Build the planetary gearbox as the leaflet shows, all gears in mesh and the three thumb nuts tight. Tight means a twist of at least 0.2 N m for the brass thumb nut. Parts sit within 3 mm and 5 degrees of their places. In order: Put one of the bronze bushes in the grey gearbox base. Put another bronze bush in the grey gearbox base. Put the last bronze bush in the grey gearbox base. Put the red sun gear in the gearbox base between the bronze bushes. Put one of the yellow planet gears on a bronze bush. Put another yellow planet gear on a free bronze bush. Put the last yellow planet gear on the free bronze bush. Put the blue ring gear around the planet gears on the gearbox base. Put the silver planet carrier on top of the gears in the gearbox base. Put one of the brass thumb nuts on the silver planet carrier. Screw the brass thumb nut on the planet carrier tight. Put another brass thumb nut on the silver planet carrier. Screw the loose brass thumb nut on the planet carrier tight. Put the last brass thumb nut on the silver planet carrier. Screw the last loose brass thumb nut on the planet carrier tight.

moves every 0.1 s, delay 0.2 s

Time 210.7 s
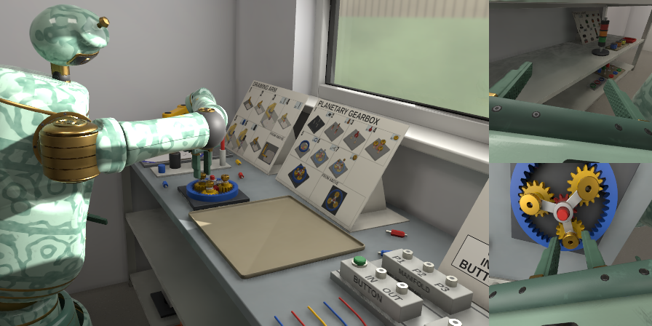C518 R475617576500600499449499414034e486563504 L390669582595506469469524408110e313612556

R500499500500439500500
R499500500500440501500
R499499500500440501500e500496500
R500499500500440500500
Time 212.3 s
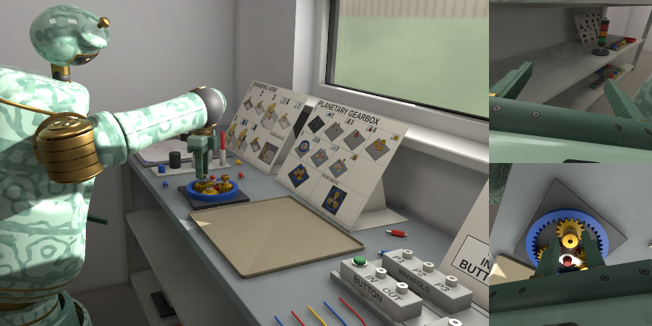C518 R475617576499600499517501599034e484551505 L390669582595506469469524408110e313612556

R500499499500464500500
R500499500500486500500
hold
hold
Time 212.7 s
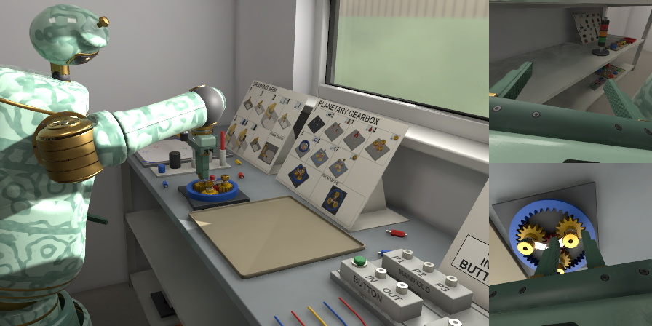C518 R475617576500600500455500589034e484550505 L390669582595506469469524408110e313612556

R499500499500501500467
hold
hold
hold
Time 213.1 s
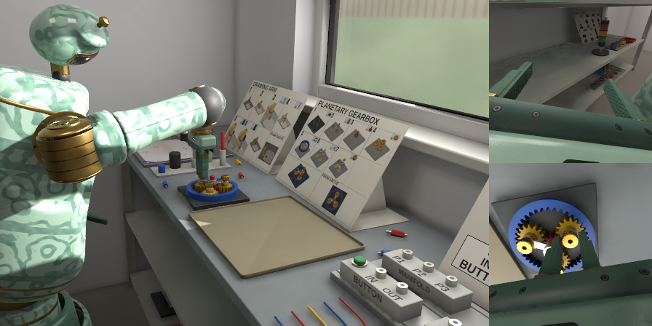C518 R475617576500600500454500589023e484550505 L390669582595506469469524408110e313612556

R500499500500504500500
R500499500500524500500
R500499500500546500500
R500499500500558500500
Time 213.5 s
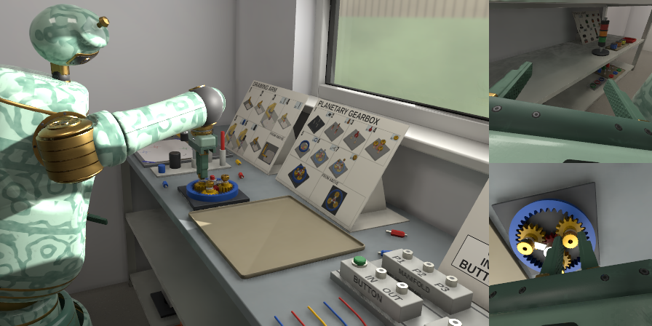C518 R475617576500600500459500591023e484550505 L390669582595506469469524408110e313612556

R500499500500560500500
R500499500500560500500
R500499500500561500500
R500499500500561500500
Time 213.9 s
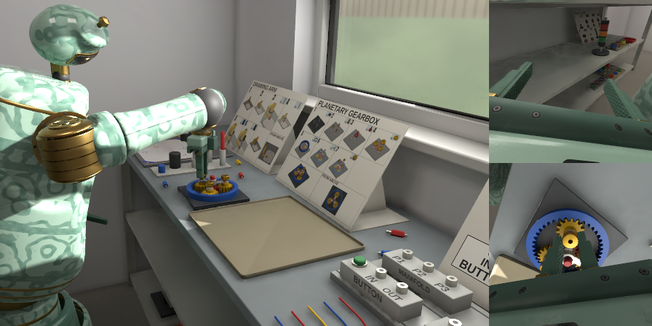C518 R475617576499600499539501592023e484551505 L390669582595506469469524408110e313612556

R500499500500561500500e502508499
R500499500500561499500
R500499500500561499500
R500499500500560499500
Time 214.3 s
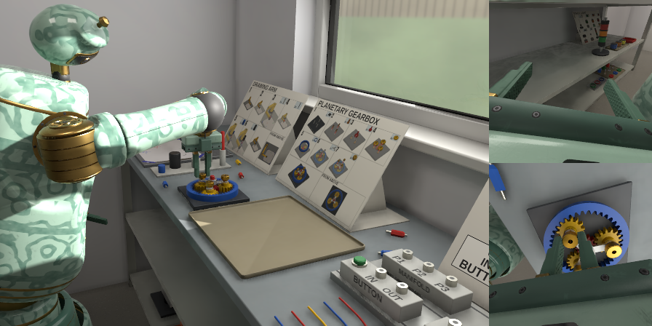C518 R475617576499600499596501529023e485553504 L390669582595506469469524408110e313612556

R500499500500560499500
R501499500500561499500
R501499500500561499500
R501499500500561499500
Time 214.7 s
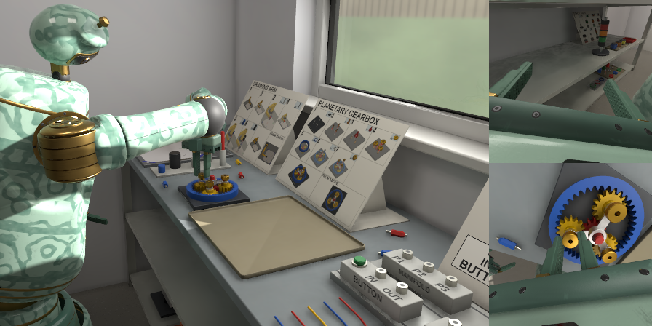C518 R475617576499600499584500446023e485556504 L390669582595506469469524408110e313612556

R501499500500560499500e501510499
R501499500500561499500
R501499500500561499500
R501499500500561499500
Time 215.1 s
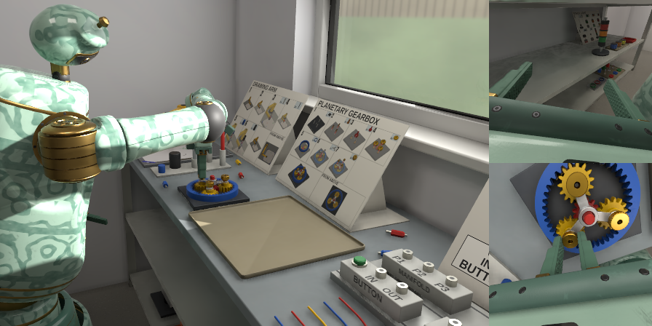C518 R475617576499600499512499401023e485559504 L390669582595506469469524408110e313612556

R501499500500560499500
R501499499500560500500
R501499499500561500500
R501499499500561499500
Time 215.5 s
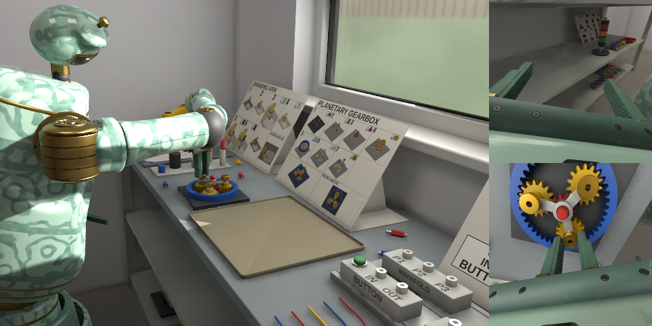C518 R475617576499600499432499427023e485562504 L390669582595506469469524408110e313612556

R501499499500557499500
R501499499500536500500
R500499499500514500500
hold
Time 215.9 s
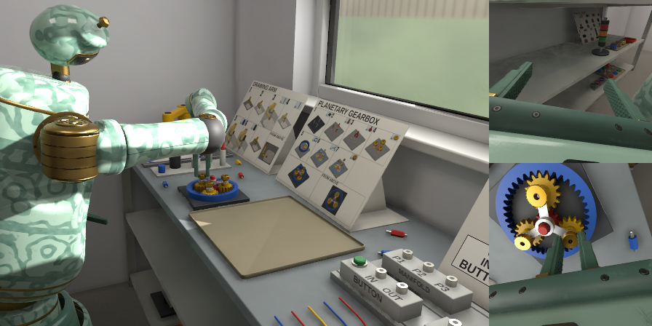C518 R475617576499600499400499500023e485566504 L390669582595506469469523408110e313612556

hold
R501499499500499500515
R501499499500499500511
hold
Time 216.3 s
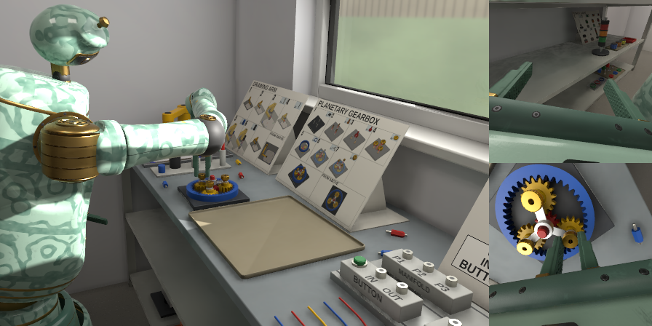C518 R475617576499600499400499506023e485567504 L390669582595506469469523408110e313612556

hold
R499500500500496500500
R499500500500476500500e500500500
R499500499500454500500
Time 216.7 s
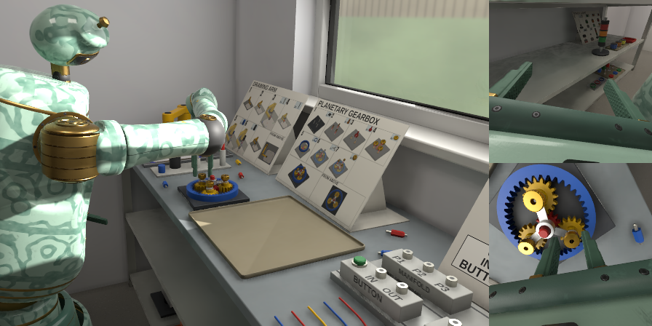C518 R475617576499600499400499505034e485567504 L390669582595506469469524408110e313612556

R499499499500442500500
R500499500500440500500
R500499500500439500500
R500499500500440500500
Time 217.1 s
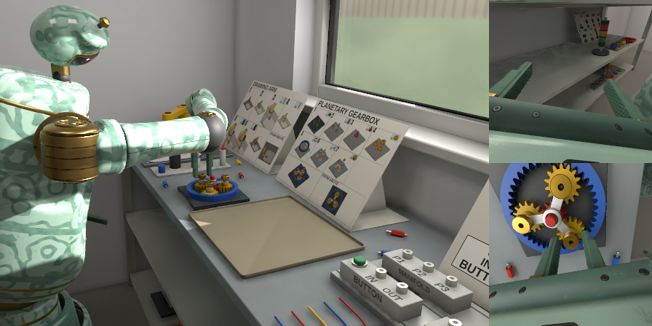C518 R475617576499600499412499453034e486565504 L390669582595506469469524408110e313612556

R500499500500439500500
R499499500500440500500
R499499500500440501500
R500499499500439501500
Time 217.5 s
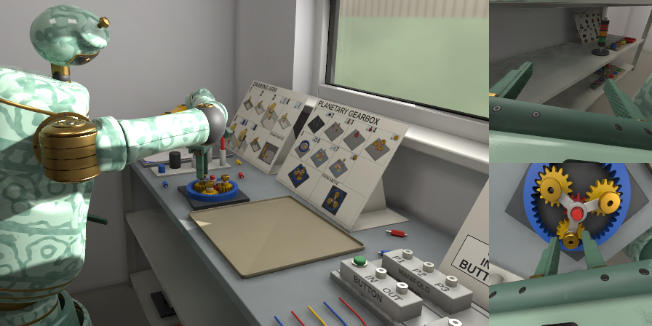C518 R475617576500600499480499402034e486560504 L390669582595506469469524408110e313612556

R500500499500439500500
R500499500501440500500e500496499
R500499500500440500500
R500499500500440500500
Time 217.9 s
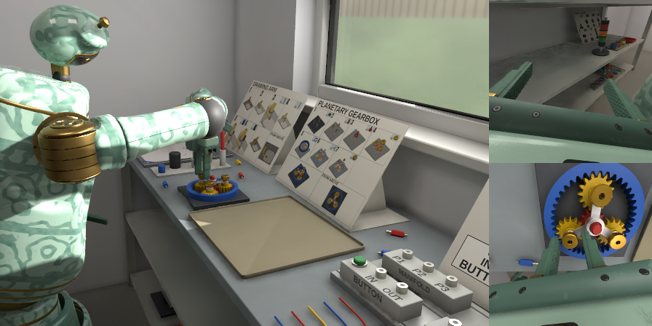C518 R475617576500600499571499429034e485556504 L390669582595506469469524408110e313612556

R499500500500439500500
R499499500500439501500
R500499500500439501500
R500499500500440500500
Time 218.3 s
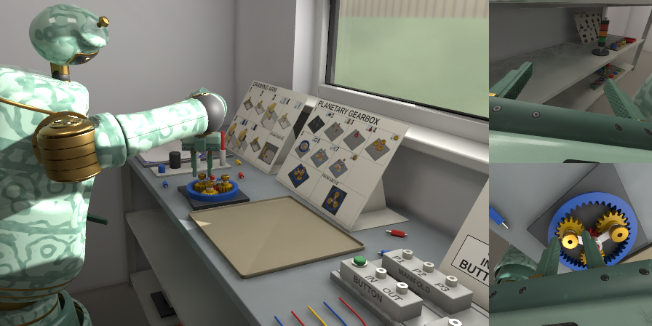C518 R475617576500600499600500508034e485554505 L390669582595506469469524408110e313612556

R500499499500440500500
R500499499500440500500
R500500500500440500500
R500500500500439500500e500499500
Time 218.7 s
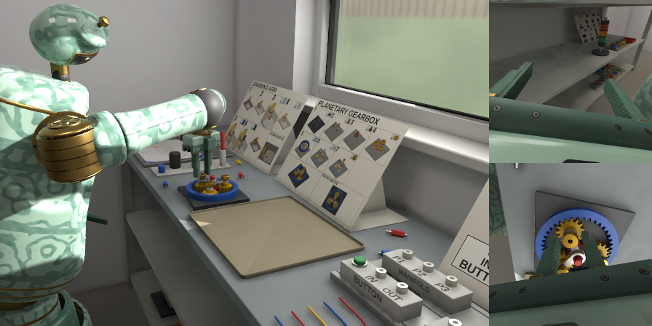C518 R475617576500600499566501575034e484551505 L390669582595506469469524408110e313612556

R499499500500439501500
R500499499500444501500
R500499500500464500500
hold
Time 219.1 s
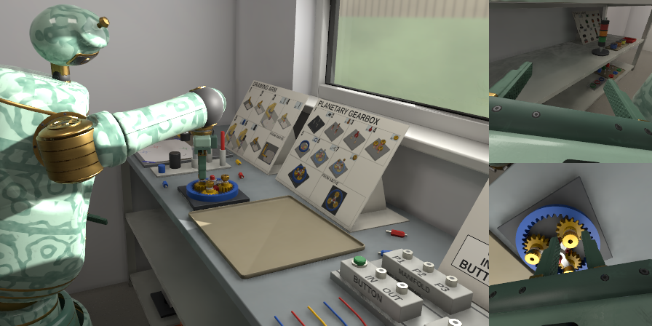C518 R475617576499600500475500597034e484550505 L390669582595506469469524408110e313612556

hold
R500500499500500500500
hold
R500499500500500500467
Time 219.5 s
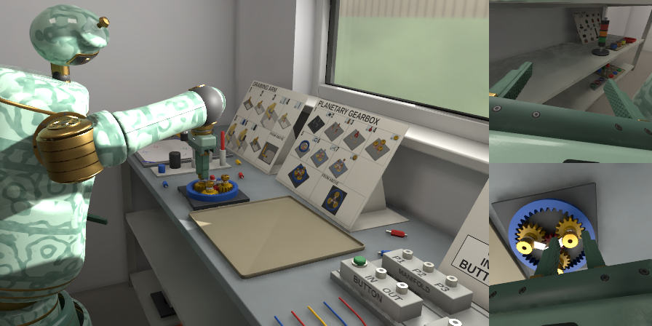C518 R475617576499600500454500589034e484550505 L390669582595506469469524408110e313612556

R500499500
hold
hold
R500499500500504500500
R500499500500522500500
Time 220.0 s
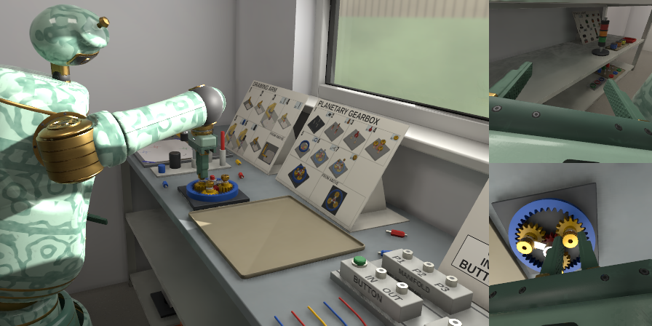C518 R475617576499600500454500589023e484550505 L390669582595506469469524408110e313612556

R500499500500542500500
R500499500500553500500
R500499500500556499500
R500499500500556499500
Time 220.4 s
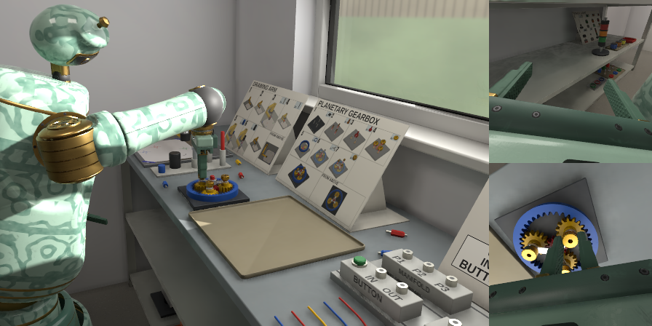C518 R475617576499600500483500598023e484550505 L390669582595506469469524408110e313612556

R500499500500555500500
R500499500500555500500e502507499
R500499500500556500500
R500499500500556500500
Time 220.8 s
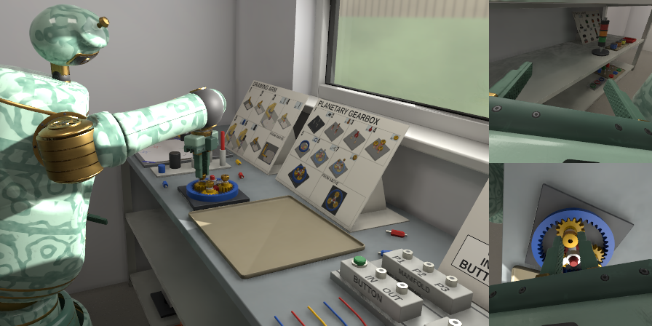C518 R475617576499600499559501581023e484551505 L390669582595506469469524408110e313612556

R500499500500556499500
R500499501500555499500
R500499501500556499500
R500499501501555499500
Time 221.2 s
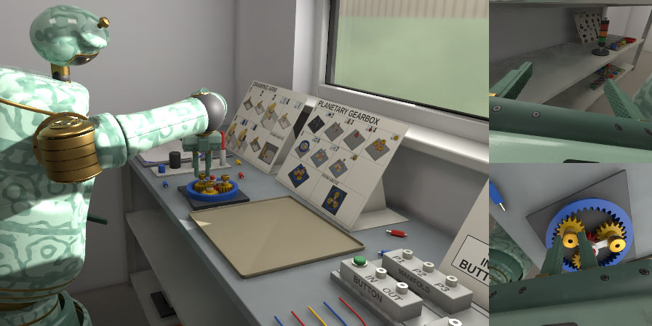C518 R475617576499600499599501514023e485554505 L390669582595506469469524408110e313612556

R501499500501556499500
R501499500500556499500
R501499500500556500500e501509500
R501499500500555499500
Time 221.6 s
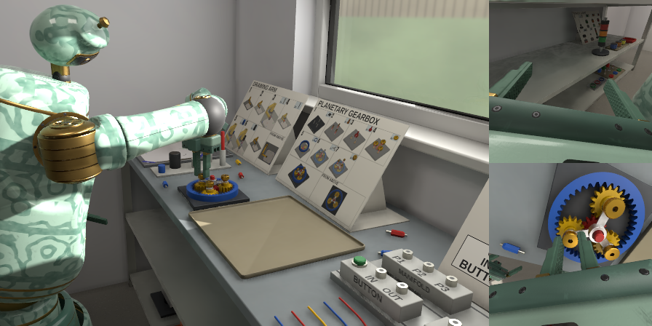C518 R475617576499600499579500438023e485556504 L390669582595506469469524408110e313612556

R501499500500554499500
R501499500500550499500
R501499500500542500500
R501499500500526500500
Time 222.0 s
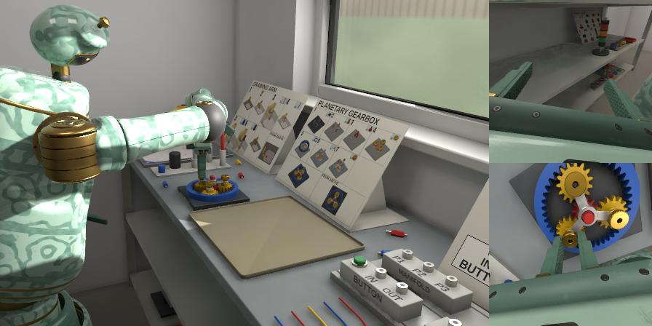C518 R475617576499600499520499402023e486559504 L390669582595506469469524408110e313612556

hold
hold
hold
R501499499500516499500
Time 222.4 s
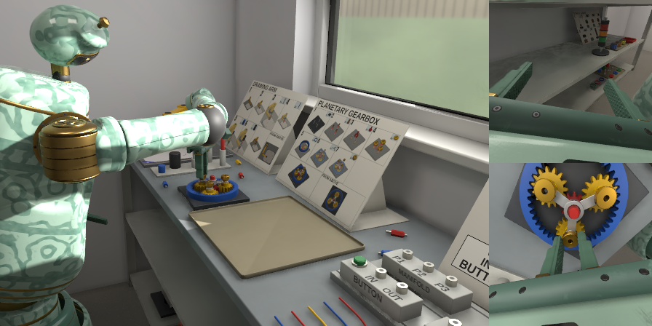C518 R475617576499600499471499404023e486561504 L390669582595506469469524408110e313612556

R501499499500532499500
R501499499500539499500
R501499499500540500500
R500499500500540500500e499510500
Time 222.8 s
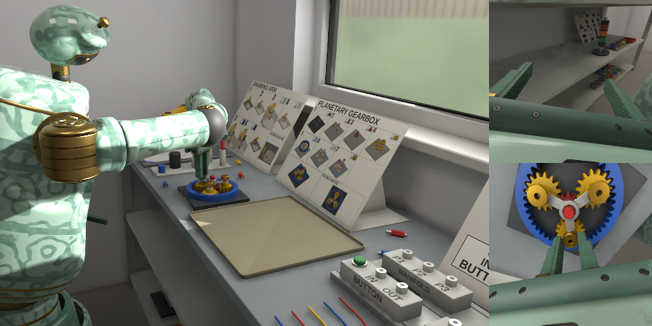C518 R475617576499600499451499413023e486561504 L390669582595506469469524408110e313612556

R500500500500541500500
R500500501500540500500
R500500500500537500500
R500500500500525499500
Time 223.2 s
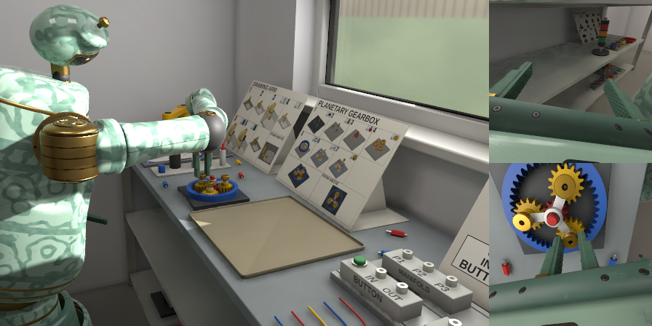C518 R475617576499600499411499454023e486565504 L390669582595506469469524408110e313612556

hold
hold
hold
R500500500500500500515
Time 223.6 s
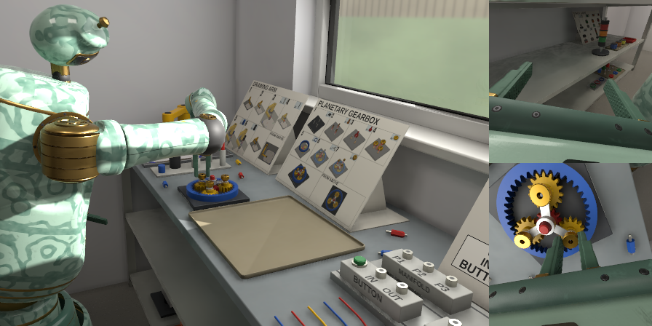C518 R475617576500600499401500488023e485566504 L390669582595506469469524408110e313612556

R500500500500500500510
R500500500
hold
R499494500
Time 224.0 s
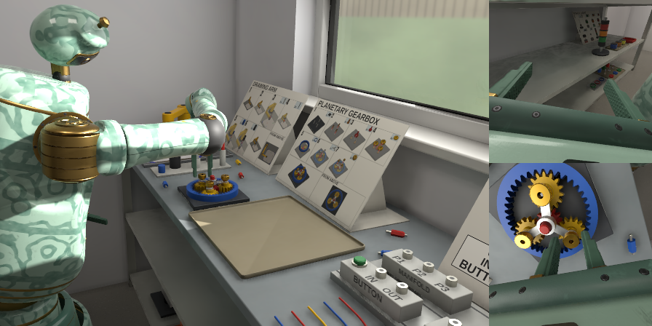C518 R475617576500600499401500488033e485566504 L390669582595506469469524408110e313612556

R499485500
R499472498500500500527
R498459495501499500500
R498459492503496498500
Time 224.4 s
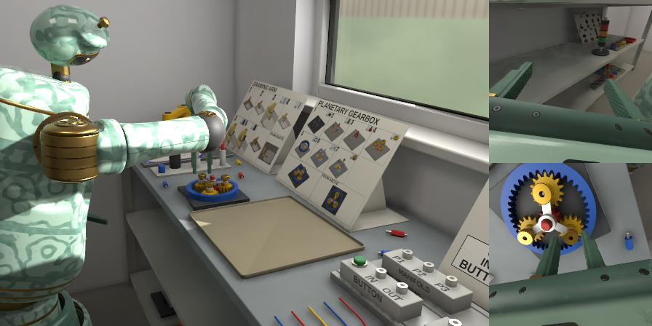C518 R475613576500600499401500488038e485565504 L390669582595506469469524408110e313612556

R498471492507491496500
R498482493509487495500
R497487493510486494500
R497488492510486494500
